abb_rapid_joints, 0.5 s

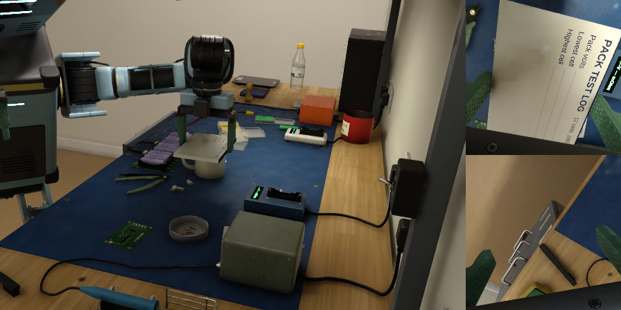R joints 149 17 -88 91 -62 99 -103, 452 -33 200, 0 0 -100, 0 100 0, 110. L joints 135 66 -82 94 97 -111 -15, 494 434 137, 1 2 -100, 70 72 2, 104. Torso joints 357. Camera 1350 3 503, -80 47 -38, 49 87 6
T_ROB_R: MoveAbsJ [149.1,17.0,-87.8,91.5,-62.3,99.3,-102.8], vmax, fine, tool0;
T_ROB_R: g_MoveTo 110.0;
T_ROB_L: MoveAbsJ [135.5,66.1,-82.4,93.5,96.7,-110.9,-15.4], vmax, fine, tool0;
T_ROB_L: g_MoveTo 104.1;
Set_torso [356.6];

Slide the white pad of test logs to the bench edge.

T_ROB_R: MoveAbsJ [149.1,17.0,-87.7,91.5,-62.3,99.3,-102.7], vmax, fine, tool0;
T_ROB_L: MoveAbsJ [134.6,63.5,-80.9,113.9,104.5,-107.3,8.7], vmax, fine, tool0;
T_ROB_L: g_MoveTo 95.0;
